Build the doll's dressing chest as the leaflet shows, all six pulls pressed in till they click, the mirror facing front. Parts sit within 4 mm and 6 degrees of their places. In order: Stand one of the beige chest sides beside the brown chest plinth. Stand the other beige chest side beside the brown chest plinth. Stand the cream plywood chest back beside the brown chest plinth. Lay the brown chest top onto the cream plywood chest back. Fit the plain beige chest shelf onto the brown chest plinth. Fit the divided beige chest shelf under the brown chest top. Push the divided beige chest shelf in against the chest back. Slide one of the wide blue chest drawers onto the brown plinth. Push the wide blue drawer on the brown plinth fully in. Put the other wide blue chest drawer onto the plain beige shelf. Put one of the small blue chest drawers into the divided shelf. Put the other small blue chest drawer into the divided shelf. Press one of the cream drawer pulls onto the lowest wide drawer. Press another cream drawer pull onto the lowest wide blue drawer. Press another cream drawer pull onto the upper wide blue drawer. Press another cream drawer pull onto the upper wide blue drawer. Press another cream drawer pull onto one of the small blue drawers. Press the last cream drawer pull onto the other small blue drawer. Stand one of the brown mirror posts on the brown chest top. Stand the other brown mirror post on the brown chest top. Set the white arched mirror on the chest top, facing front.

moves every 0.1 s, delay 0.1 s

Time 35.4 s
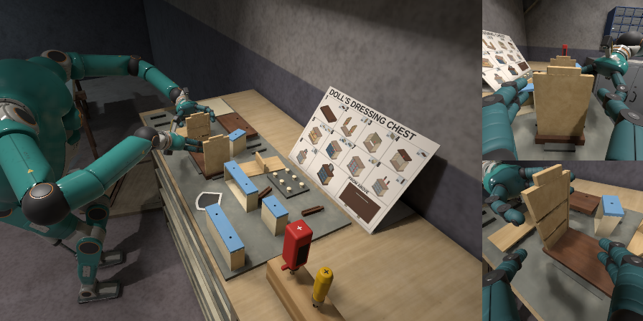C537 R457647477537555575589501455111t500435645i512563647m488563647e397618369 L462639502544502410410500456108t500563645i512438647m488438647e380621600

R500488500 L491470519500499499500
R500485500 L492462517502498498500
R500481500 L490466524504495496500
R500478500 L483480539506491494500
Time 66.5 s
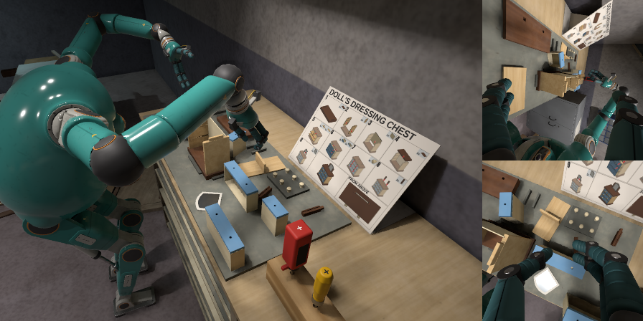C537 R512618441524591535582501442030t500476646i512523646m488523647e451583365 L450611550558549434529413461126t500584640i512417641m488417642e343578606

B502501516
hold
hold
hold
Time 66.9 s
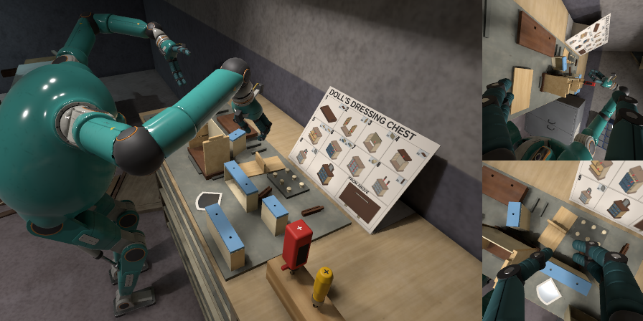C537 R513618446523591536583501444030t500476646i512523646m488523647e454583368 L448611553559549436531413461126t500584640i512417641m488417642e340577606

hold
hold
hold
R499500507499498500500t500497500i500503501m500503500
R497500517498495500500t500496500i500504501m500504500
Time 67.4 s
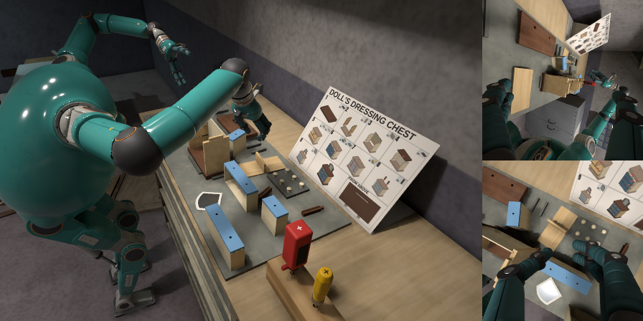C537 R512618447523591535584500445031t500476646i512523646m488523647e455583368 L448611553559549436531413461126t500584640i512417641m488417642e340577606

R495501532496492500500t500488500i500512500m500512500
R494502544494488500500t500497500i500503500m500503500
R492502556492485500500t500491500i500509500m500509500
R490502564491483500500t500497500i500503500m500503500e542513561
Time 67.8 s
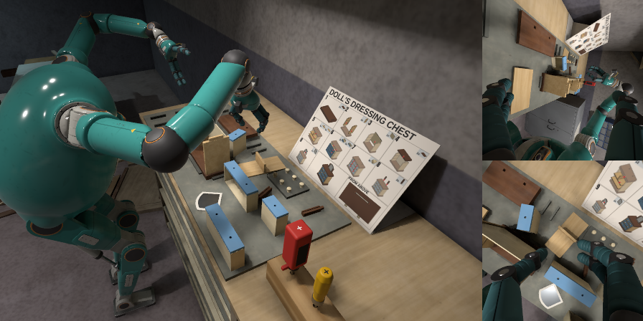C537 R510619464517594531592497460046t500468646i512531647m488531647e470590382 L448611553559549436531413461126t500584640i512417641m488417642e340577606

R488502568491482499500t500489500i500512500m500511500e535507567
R488501568491482499500t500483500i500517500m500517500e527501571
R489502568491482500500t500476500i500524500m500524500
R489502568491481500500t500475499i500525499m500526499
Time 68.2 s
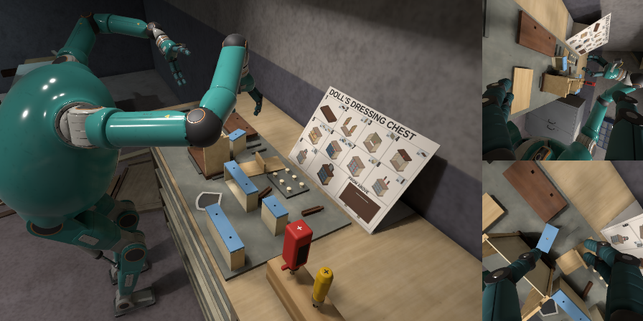C537 R505620493510597522599493487081t500450646i512548647m488548648e482591413 L448611553559549436531413461126t500584640i512417641m488417642e340578606

R489506568491481500500t500483500i500518499
R489511566491481499500t500490499
R490526558491480500500t500496500
R492541547492479502500
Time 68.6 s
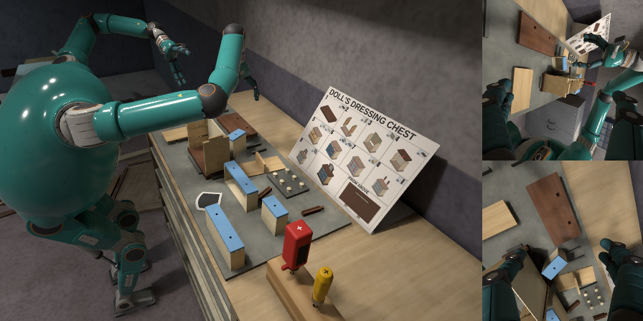C537 R500625520505599510598494517115t500433646i512565647m488566647e481591445 L448611553559549436531413461126t500584640i512417641m488417642e340578606

R495551533493480502500
R497553521494483502500e491520526
R498546513496488502500t500501500
R499537508498492501500
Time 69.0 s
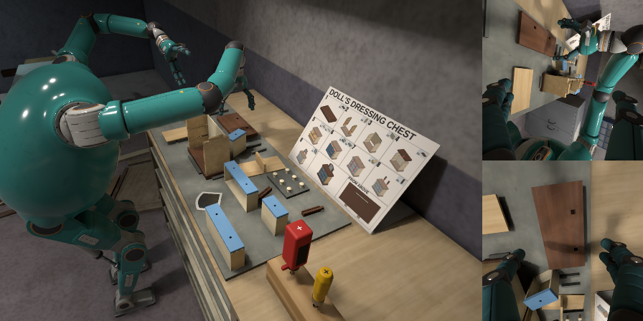C537 R499646531499600501591500541116t500432646i512566647m488566647e477599460 L448611553559549436531413461126t500584640i512417641m488417642e340577606

R500529504
R500520501500499500500
R500510500
R500503500
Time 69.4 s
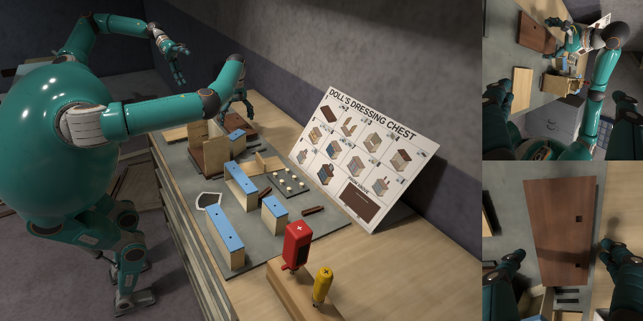C537 R498655532499600500590501544116t500433646i512566647m488566647e476604461 L448611553559549436531413461126t500584640i512417641m488417642e340577606

hold
hold
R500500500
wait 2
R500507500
R500513500
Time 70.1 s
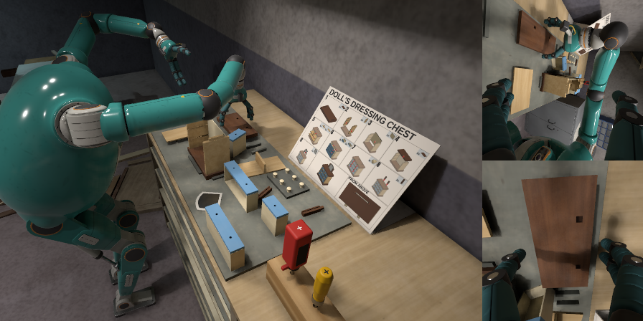C537 R498655532499600500590501544116t500433646i512566647m488566647e477605461 L448611553559549436531413462126t500584640i512417641m488417642e340577606

R500516500
R500513500
R499508500
hold
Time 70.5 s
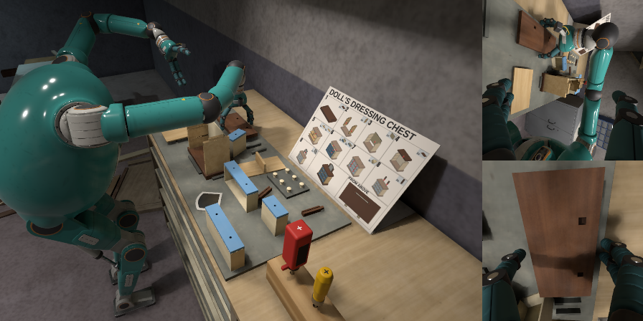C537 R498662532499600500590501544116t500433646i512566647m488566647e476608461 L448611553559549436531413462126t500584640i512417641m488417642e340577606

R500500500
Rt500504500i500496500m500496500
Rt500505500i500495500m500495500
Ri500495500m500495500
Rt500503500i500495500m500495500
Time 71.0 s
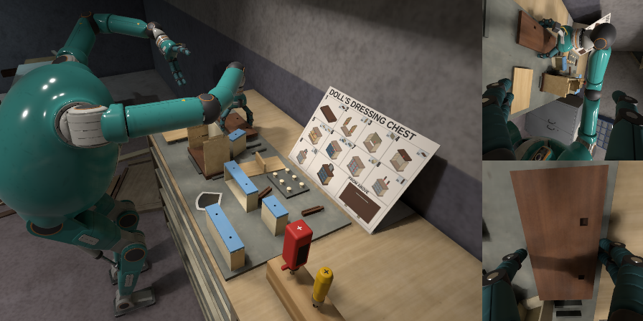C537 R498662532499600500590501544107t500438646i512561647m488561647e476608461 L448611553559549436531413462126t500584640i512417641m488417642e340577606

Ri500495500m500495500
Rt500502500i500495500m500495500
Rt500502500i500495500m500495500
Rt500503500i500500501m500494500
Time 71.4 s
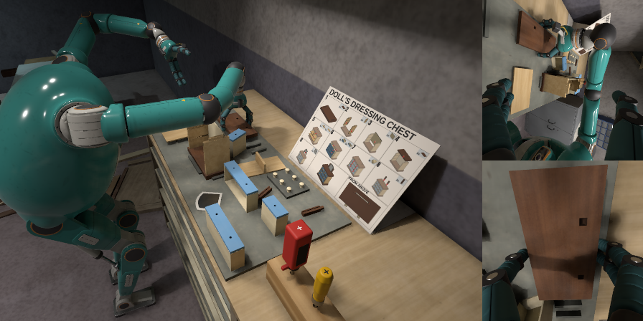C537 R498662532499600500590501544099t500440646i512556646m488556646e477608461 L448611553559549436531413462126t500584640i512417641m488417642e340577606

Rt500503500i500501500m500494500
Rt500504501i500495501m500496501
Rt500513501i500487500m500490501
Rt500522501i500481500m500483501
Rt500524500i500481500m500481500
R500497501t500525500i500480500m500480500
R500493501m500480500
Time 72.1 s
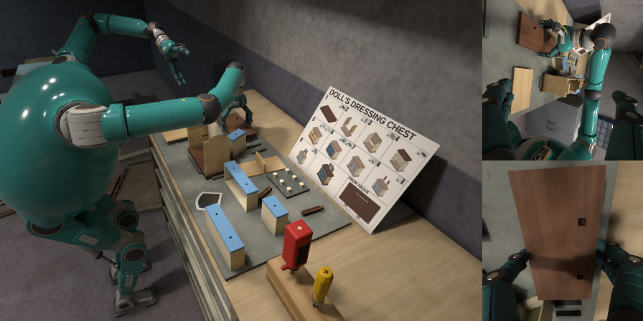C537 R498661532499600500590501544094t500443646i512554647m488554647e476608461 L448611553559549436531413462126t500584640i512417641m488417642e340577606

R500485500
R500480499
R500478500
R500482500
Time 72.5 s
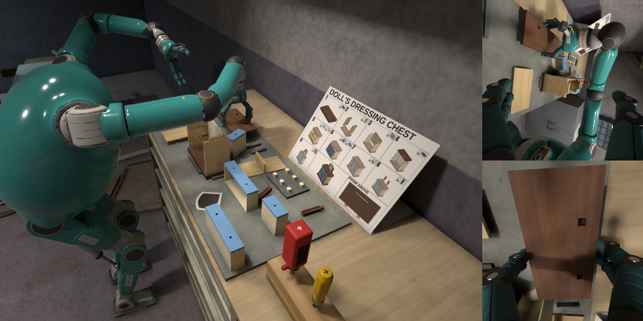C537 R498654532499600500590501544094t500442646i512554647m488554647e477604461 L448611553559549436531413461126t500584640i512417641m488417642e340577606

R500490500
hold
hold
R500491500
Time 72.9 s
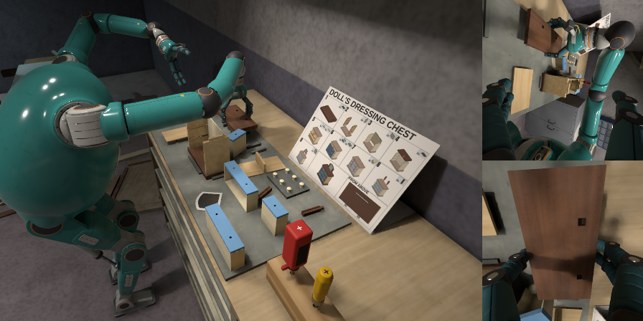C537 R498652532499600500590501544094t500442646i512554647m488554647e476603461 L448611553559549436531413462126t500584640i512417641m488417642e340577606

R499481499
R499466497e500479499
R498455495e499473497
R495444488e501470491
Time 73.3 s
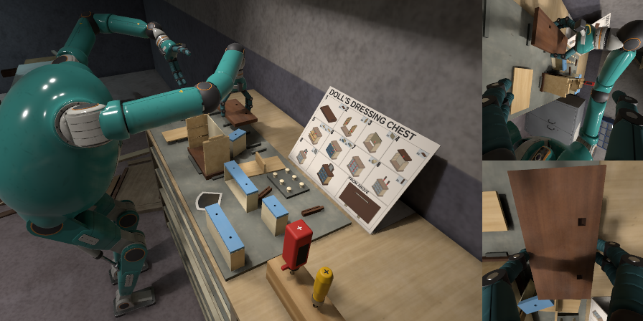C537 R498639531499600500590501544094t500442646i512554647m488554647e476595461 L448611553559549436531413462126t500584640i512417641m488417642e340577606

R490443478e504466480
R484457462e509465457
R478474448e510468441 Le500499500
R474489440e509480435
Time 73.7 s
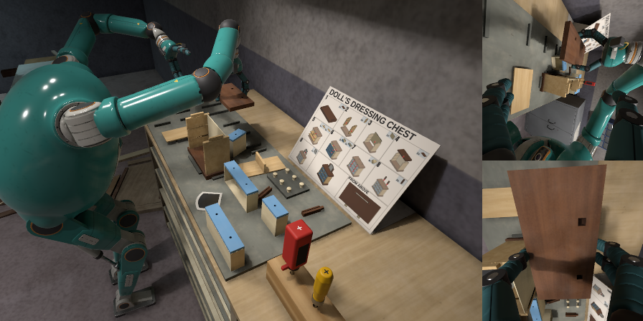C537 R491620516500600500590500545094t500442646i512554647m488554647e480581444 L448611553559549436531413462126t500584640i512417641m488417642e340577606

R472496437e506493434
R472498438e501497437
R473498441e496498440
R477500450e493498451
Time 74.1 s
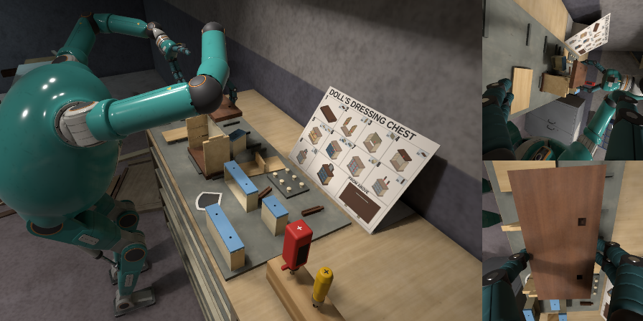C537 R480619489500600500590499544094t500442646i512554647m488554647e480579417 L448611553559549436531413462126t500584640i512417641m488417642e340578606

R482499461499500501500
R488501473
R492503482
R496509491
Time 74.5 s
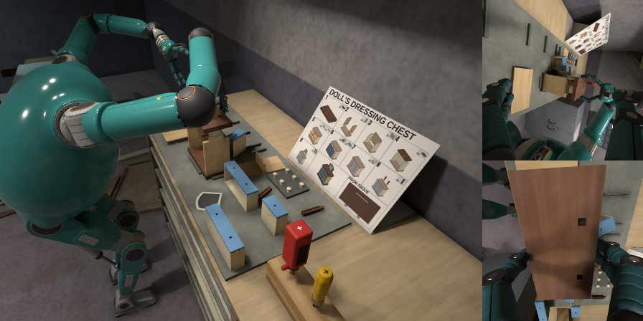C537 R474620476500600500590500544094t500442646i512554647m488554647e477578404 L448611553559549436531413462126t500584640i512417641m488417642e340578606

R499514497
R500511500
hold
hold
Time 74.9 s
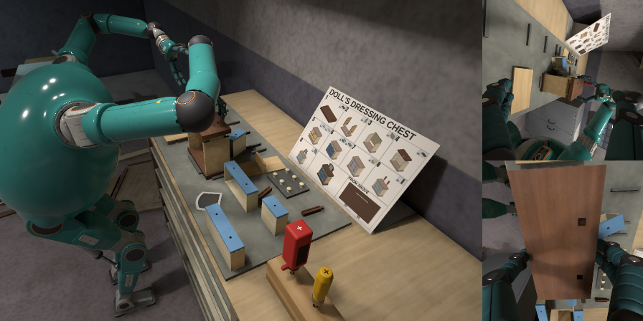C537 R473624476500600499590501544094t500442646i512554647m488554647e477580403 L448611553559549436531413462126t500584640i512417641m488417642e340578606

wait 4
R500500500
R500502500
R500503500
R500503500
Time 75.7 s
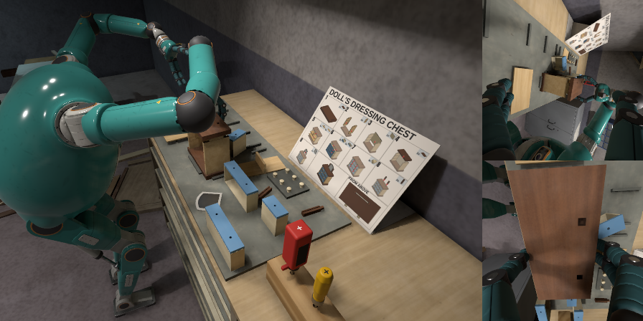C537 R473625476500600499590501544094t500442646i512554647m488554647e477581403 L448611553559549436531413462126t500584640i512417641m488417642e340578606

R500503500
R500503500
R500503500
R500504500
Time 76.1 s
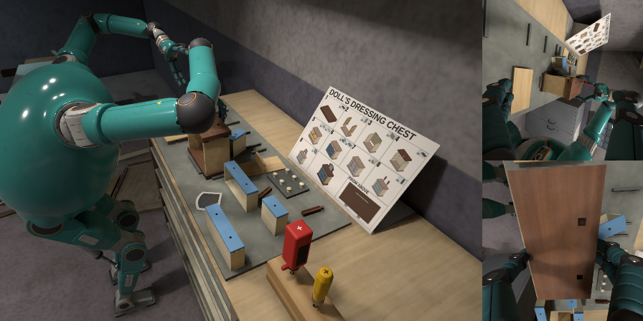C537 R474626476500600499590501544094t500442646i512554647m488554647e477581403 L448611553559549436531413462126t500584640i512417641m488417642e340578606

R500504500
R500504500
R500503500
hold
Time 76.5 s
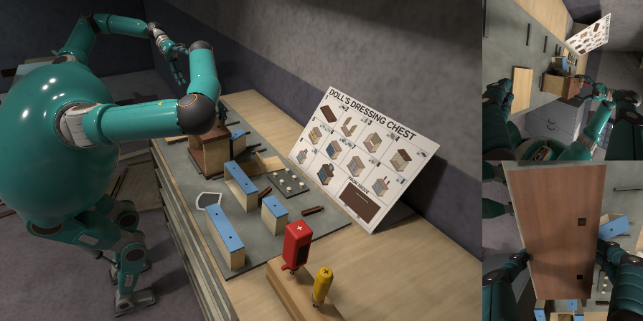C537 R474628476500600499590501544094t500442646i512554647m488554647e478582403 L448611553559549436531413462126t500584640i512417641m488417642e340578606

hold
R500501500t500514500i500489500m500489500
Rt500501500i500499500m500499500
Rt500499500i500501500m500501500
Rt500498500i500503500m500503500
Rt500497500i500503500m500503500
Rt500494500i500507500m500507500
Rt500491500i500510500m500510500
Rt500494500
